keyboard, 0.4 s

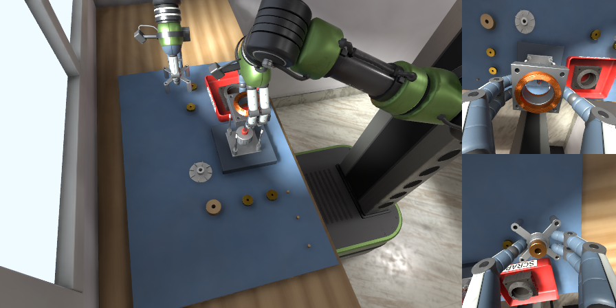R -126 556 614, 0 100 0, -15 0 99, 37, tips 0 -27 145, 12 27 146, -12 27 146. L 58 466 421, 0 100 0, -25 0 97, 69, tips 0 42 145, 12 -45 147, -12 -44 147. Base. Camera 637, 4 84 54, 100 -4 0

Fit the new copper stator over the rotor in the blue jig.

R> x15 L> f27 w1 x15
